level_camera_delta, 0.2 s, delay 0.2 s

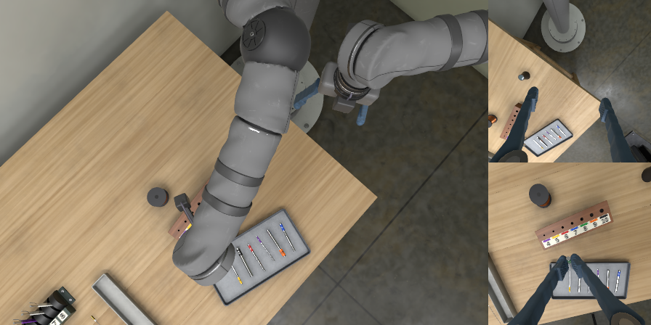R -79 820 -32, -6 99 8, 77 -1 64, 6. L 186 722 237, 0 100 0, 96 0 -26, 124. Camera 1785, 0 99 16, 100 0 0

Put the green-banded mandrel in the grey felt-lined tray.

R506522458468500474494 L500500500
